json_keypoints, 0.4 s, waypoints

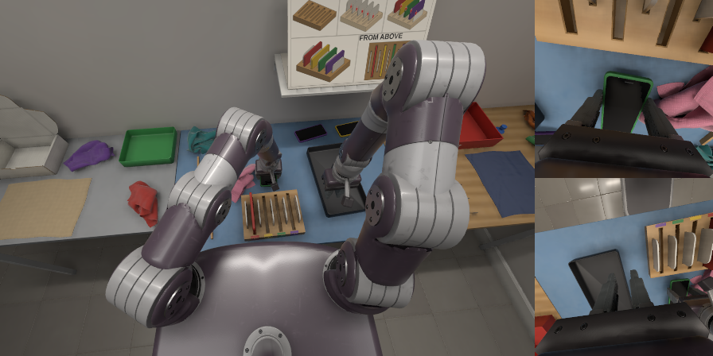R 333 -231 991, 1 0 -100, -7 100 0, 24. L 501 -33 836, 22 0 -98, -1 100 0, 70. Base. Head -3 60. Camera 10 -5 1676, 49 -2 -87, -5 -100 0
{"right": {"points": [331.3, -231.9, 1111.1, 334.4, -253.6, 991.1, 331.5, -209.3, 991.2]}, "left": {"points": [474.9, -33.2, 953.1, 500.4, 12.3, 836.0, 501.4, -78.1, 836.0]}, "base": [0.0, 0.0, 0.000], "head": [-0.051, 1.051]}

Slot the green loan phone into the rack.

{"right": {"points": [331.1, -231.7, 1111.2, 334.2, -253.5, 991.2, 331.3, -209.2, 991.3]}, "left": {"points": [440.5, -23.6, 1017.5, 487.4, 12.4, 906.3, 489.4, -63.9, 908.6]}, "base": [-0.1, 0.0, 0.000], "head": [-0.053, 1.048]}
